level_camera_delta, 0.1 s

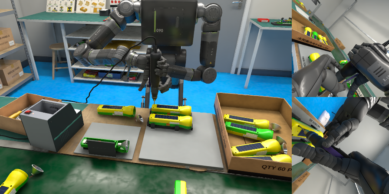R 75 348 780, 47 6 -88, 88 10 47, 20, tips 120 -2 28, 20 36 83, 5 31 82, -14 37 82, -27 34 82. L 45 425 838, -55 5 -84, -84 -1 55, 27, tips 12 -15 124, 14 -70 125, 7 -43 67, -10 -40 59, -22 -40 53. Camera 1322, 0 50 87, 100 -1 0

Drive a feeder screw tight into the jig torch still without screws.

R497482500499500500499t500500500i500498493m500498495r499501495l500498495 L514497511500500500501t502500500i500495500m500500502r500500501l500500501
